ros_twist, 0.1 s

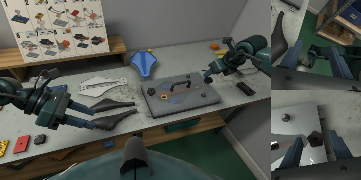R 582 -363 939, 45 1 -89, 26 -96 12, 52. L 311 134 992, 2 -80 -60, -91 -26 32, 52. Base. Head 0 47. Camera 109 0 1332, 68 0 -73, 0 -100 0

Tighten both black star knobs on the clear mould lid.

right_twist: {linear: {x: 0.004, y: 0.000, z: 0.020}, angular: {x: -0.57, y: 0.26, z: 1.25}}
right_gripper: {position: 0.052}
left_twist: {linear: {x: 0.029, y: -0.142, z: 0.021}, angular: {x: 0.39, y: 0.93, z: 0.84}}
left_gripper: {position: 0.052}
cmd_vel: {linear: {x: 0.000, y: 0.000}, angular: {z: 0.00}}
head: {pan: 0.00, tilt: 0.00}
